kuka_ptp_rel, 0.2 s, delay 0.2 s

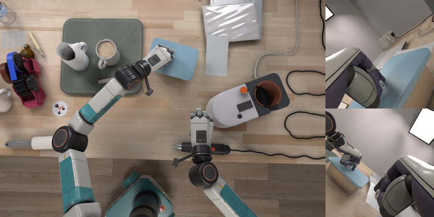R joints 85 10 -85 99 22 -47 66, 537 242 1066, 39 42 -82, 56 60 57, 0, tips 21 45 80, 18 50 119, 6 38 89, -9 32 78, -20 32 71. L joints 28 58 -12 84 68 -32 -9, 644 466 973, 53 -6 -85, -84 9 -53, 0, tips 21 -45 80, 17 -52 120, 6 -37 89, -9 -31 78, -20 -32 71. Torso joints 396. Camera 408 261 1957, 7 8 -99, 73 -69 0

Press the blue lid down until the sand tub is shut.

R: PTP_REL {A1 -0.05, A2 0.07, A3 0.04, A4 0.31, A5 -0.14, A6 -0.18, A7 0.08}
L: PTP_REL {A1 -0.80, A2 2.74, A3 1.80, A4 3.93, A5 -0.64, A6 -2.30, A7 3.84}
